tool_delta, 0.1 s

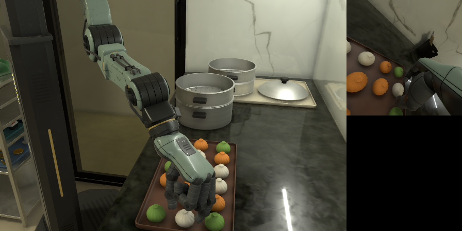R 26 478 528, -14 97 -19, 80 0 -59, 29, tips 19 23 149, 20 90 150, 8 53 89, -13 48 80. Base. Camera 1336, 0 44 90, 100 0 0

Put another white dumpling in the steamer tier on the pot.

R504500516500500500500t500500500i500500500m500500500r500500500 B500500500
